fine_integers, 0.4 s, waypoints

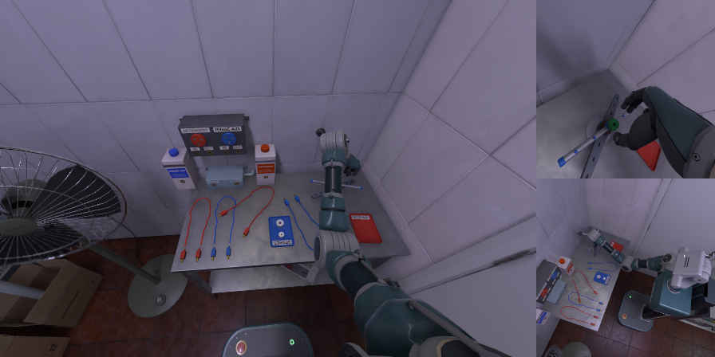R 627 -348 137, 0 0 -100, 27 -96 0, 48, tips 15 16 124, 24 78 126, 7 78 125, -10 40 66, -21 39 59. Base. Camera 133 -9 679, 67 -5 -74, -8 -100 0
62654,-34839,13709,-31101,-4220,56,4751,1519,1552,12443,2383,7832,12561,652,7774,12537,-987,4008,6604,-2127,3881,5929,0,0,0

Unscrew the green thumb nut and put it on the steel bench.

62604,-34665,11888,-31192,-4091,98,3723,1520,2054,12443,2383,7230,12561,652,7274,12537,-965,4020,6690,-2077,3879,5992,8,-4,2
